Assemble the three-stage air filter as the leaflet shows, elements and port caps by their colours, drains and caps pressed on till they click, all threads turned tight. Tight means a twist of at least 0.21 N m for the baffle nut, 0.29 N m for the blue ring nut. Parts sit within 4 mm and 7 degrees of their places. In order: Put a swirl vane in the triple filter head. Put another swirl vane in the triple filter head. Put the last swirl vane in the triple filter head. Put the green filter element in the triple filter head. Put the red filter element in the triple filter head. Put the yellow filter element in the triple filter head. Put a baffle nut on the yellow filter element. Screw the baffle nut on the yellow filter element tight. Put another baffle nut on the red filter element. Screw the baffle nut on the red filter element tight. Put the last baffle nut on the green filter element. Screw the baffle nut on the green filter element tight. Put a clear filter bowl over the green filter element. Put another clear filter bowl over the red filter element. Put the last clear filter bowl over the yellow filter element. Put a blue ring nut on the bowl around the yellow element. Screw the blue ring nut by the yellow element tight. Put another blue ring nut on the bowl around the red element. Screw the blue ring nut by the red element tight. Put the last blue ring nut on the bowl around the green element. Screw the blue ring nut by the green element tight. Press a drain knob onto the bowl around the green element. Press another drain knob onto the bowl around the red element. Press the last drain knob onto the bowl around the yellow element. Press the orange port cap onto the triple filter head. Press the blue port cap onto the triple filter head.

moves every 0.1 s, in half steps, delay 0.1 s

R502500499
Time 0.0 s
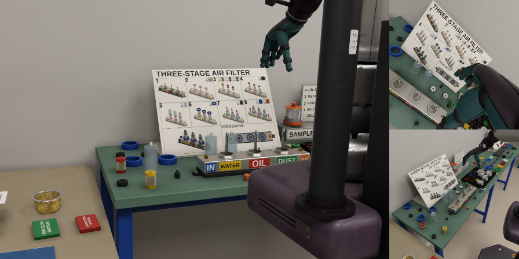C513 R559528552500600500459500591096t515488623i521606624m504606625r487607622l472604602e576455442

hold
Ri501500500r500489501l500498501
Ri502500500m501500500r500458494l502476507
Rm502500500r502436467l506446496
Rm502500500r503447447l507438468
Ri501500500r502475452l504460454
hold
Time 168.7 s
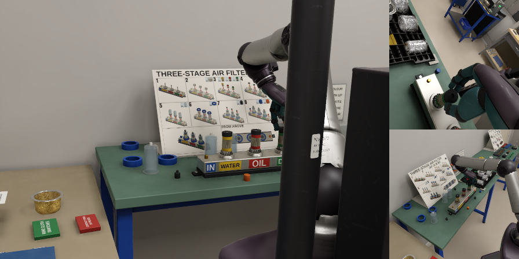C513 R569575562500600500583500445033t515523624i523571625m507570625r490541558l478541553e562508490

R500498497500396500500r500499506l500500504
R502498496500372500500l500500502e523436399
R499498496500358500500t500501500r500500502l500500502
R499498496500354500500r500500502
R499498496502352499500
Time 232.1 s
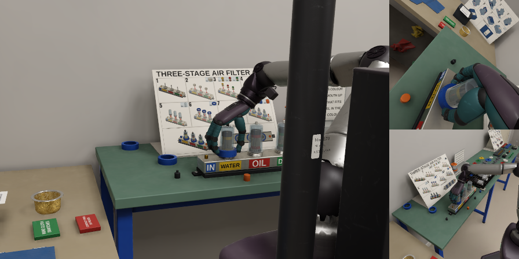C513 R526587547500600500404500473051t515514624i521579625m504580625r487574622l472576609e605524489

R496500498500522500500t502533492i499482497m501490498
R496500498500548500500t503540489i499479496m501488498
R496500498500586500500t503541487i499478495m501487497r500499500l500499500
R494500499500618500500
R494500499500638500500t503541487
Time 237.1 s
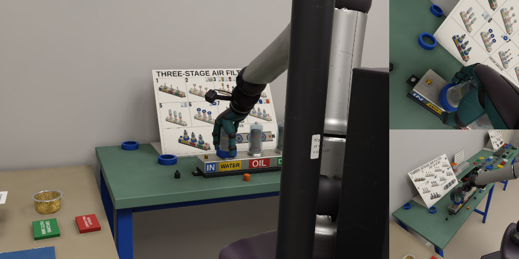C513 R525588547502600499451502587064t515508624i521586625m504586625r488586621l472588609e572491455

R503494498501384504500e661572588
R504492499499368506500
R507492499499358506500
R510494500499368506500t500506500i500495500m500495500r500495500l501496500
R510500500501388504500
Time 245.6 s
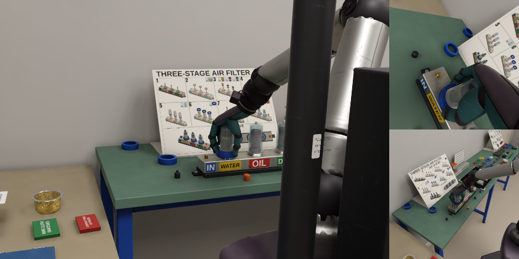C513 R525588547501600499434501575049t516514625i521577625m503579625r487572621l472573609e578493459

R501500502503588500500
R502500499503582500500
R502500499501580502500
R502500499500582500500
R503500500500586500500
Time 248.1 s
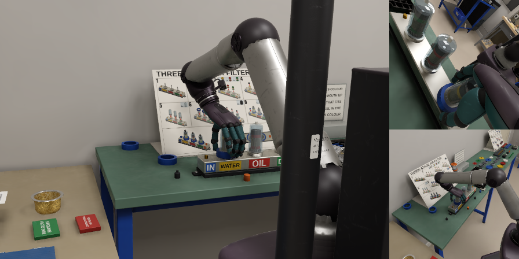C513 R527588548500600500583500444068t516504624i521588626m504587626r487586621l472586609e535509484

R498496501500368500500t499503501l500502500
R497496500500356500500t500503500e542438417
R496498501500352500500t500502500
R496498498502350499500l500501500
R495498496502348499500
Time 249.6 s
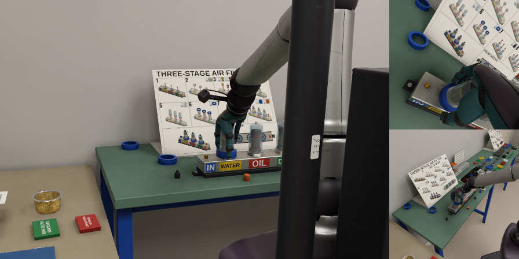C513 R525588547501600499468501595064t515507624i521586626m504587626r487586621l472588609e563490452

R503496500501416502500
R503496500501398502500
R503496498501376504500
R506494498501362504500e643584609
R506494498499356506500t500505500i500496500m500495500r500495500l500495500
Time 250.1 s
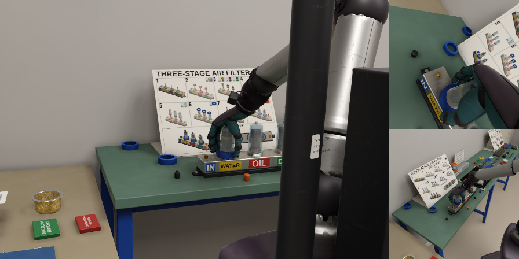C513 R525588547502600499413502549064t515507624i521586626m504587626r487586621l472588609e585497466

R509498498501372504500
R509502498500396503500t500505500m500495500r500495500l500496500
R506502498498432501500t499499500i500496500m500495500r500495500l500496500
Rt499499500i500496500m500495500r500495500l500495500
R502500499i500495500m500494500r500495500
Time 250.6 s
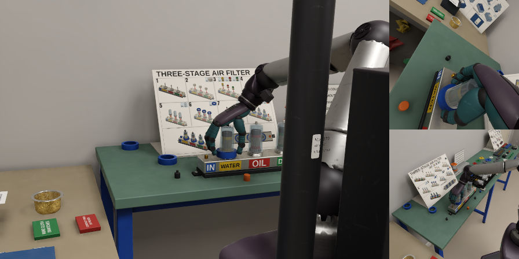C513 R526588547500600500401500486055t515510624i521580626m504580626r487579621l473580609e597512482

R502500499500494500500i500495500m501500500r500495500l500496500
Ri500495500r500495500l500496500
Rt500507500i500497499m500497499l500496500
Rt501523497i500489498m500492498
R502500499500502500500t502537492i499481496m500488497
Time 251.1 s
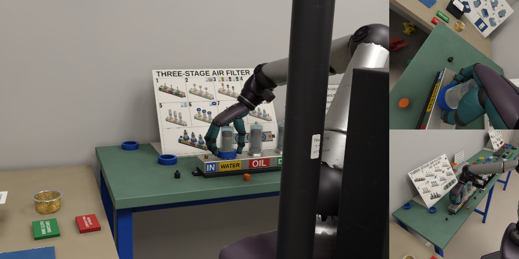C513 R526588547500600500401500483052t515511624i521578625m504579626r487573621l472575609e597512483

R500500497500520500500t503540490i499478495m501487497
R499500498500544500500t502540489i499476494m501484496r500497500l500498500
R497500500500580500500i499476494r500495499l500497500
R496500501500610500500r501494499
R496500501500630500500l500499500
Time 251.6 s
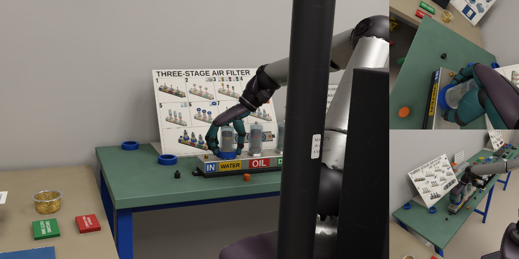C513 R526588547500600500402500518049t516513625i522576625m504578625r487571621l472572609e594505474

R498502501502638499500
R500500500502628499500
R502500499503610500500
R503500500503594500500
R502500499501584502500
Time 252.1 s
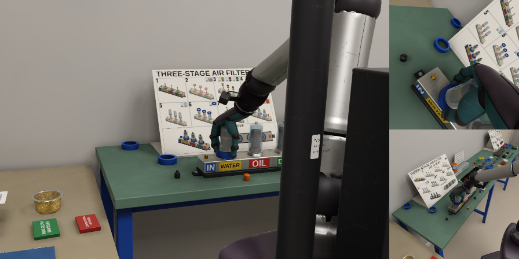C513 R525588548501600499448501585049t515513625i522576625m504578625r488571621l472572609e570491456

R502500499501580502500
R503500498500578500500
R503500498502578499500
R503500498500584497500
R504500499500592497500
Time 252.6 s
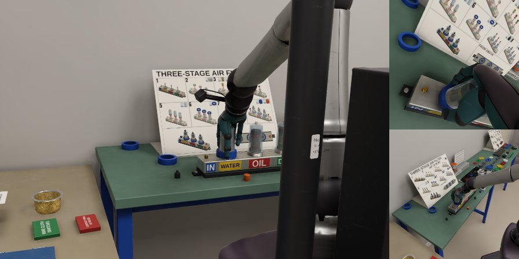C513 R525588548499600499500501600049t515514624i522577625m504579626r488572622l472572609e557490451

R504500499500604497500
R504500499500620497500
R504500499502626496500e441524564
R503500498502612496500
R503500498499590496500
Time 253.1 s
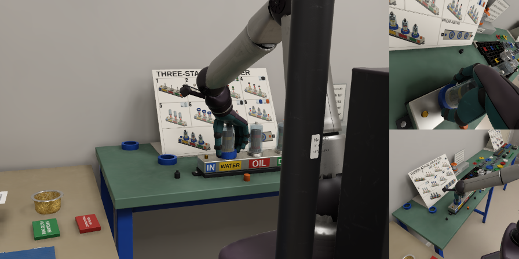C513 R526588549499600501570500572049t516513625i522577625m504579626r488571622l472572609e547493459

R502500496498564497500
R502500496499546498500
R502500496499534498500
R502500496499530498500
R502500496499528498500
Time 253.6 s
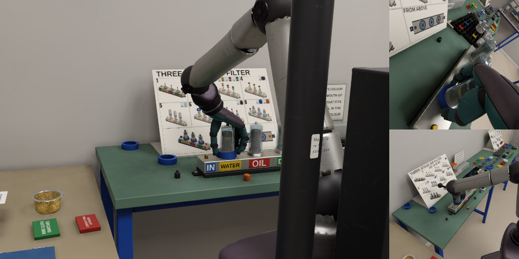C513 R526588549499600501590500543049t516513625i522577625m504579626r488571622l472572609e542496465

R501500494499528498500
R501500494497528500500
R501500494497528500500
R502500496497528500500
R501500494499528498500
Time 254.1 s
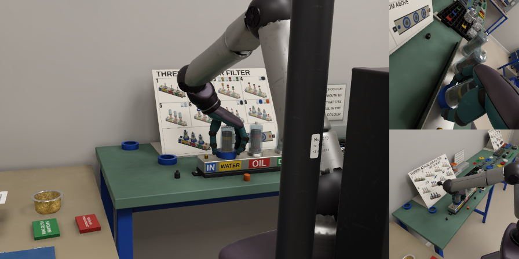C513 R526588549499600501597500525049t516513625i522577625m504579626r488571622l472572609e539498469

R501500494499528498500
R501500494499528498500
R501500494497528500500t500540488r500495499
R501500494497528500500
R501500494497528500500
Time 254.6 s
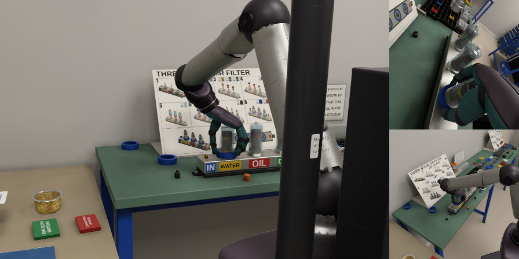C513 R526588549500600501600500506049t516513624i522577625m504579626r487571622l472572609e536501472

R501500494497528500500
R501500494497528500500
R501500494497528500500
R501500494499528498500
R501500494499528498500
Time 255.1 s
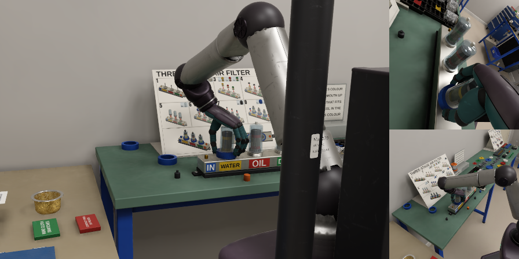C513 R527588549500600501599500486049t514513624i522576625m505579626r487571622l472572609e534503476

R499500493497528500500t504540488r501494499
R499500493497526500500
R499500493497522500500
R499500493497518500500
R499500493498514501500t507541488
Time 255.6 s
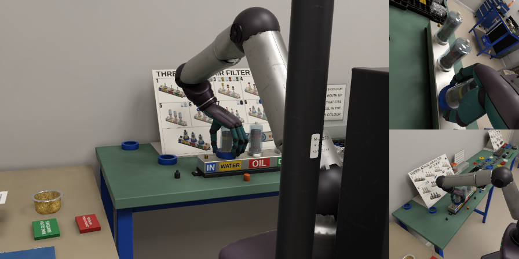C513 R527588549500600501596500471049t512513624i523576625m505579626r487571622l472572609e533505479

R499500493498512501500
R499500493497510500500
R499500493497510500500t509541488
R502498499500498500500
hold
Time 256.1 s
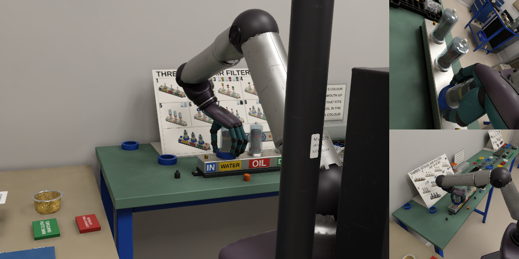C513 R527589549500600501594500466049t513513624i523575625m505579626r487571622l472572609e533506479

hold
hold
hold
R500498497500498500500t504524496i498487498m500491498r500496499
R500498497500496500500t500502500i500499500m500499500r500499500
Rt500498500i500502500m500502500r500502500l500502500
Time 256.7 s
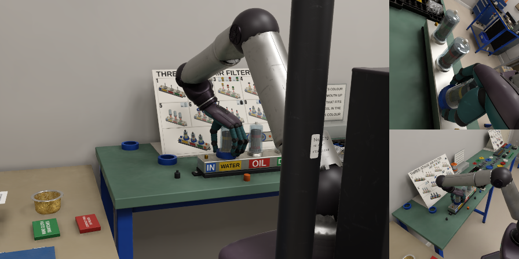C513 R527588549500600501595500469050t515513624i522576625m505579626r487571622l472572609e533505479

R500500497500498500500t500496500i500504500m500504500r500505500l500505500
Rt500492499i500509500m500509500r501511500l500514500
R502500499t500492499i499511499m500510499r501515500l501513500
Rt500496500i499507500m500504500l501509500
Rt500501501i499502500r500506499
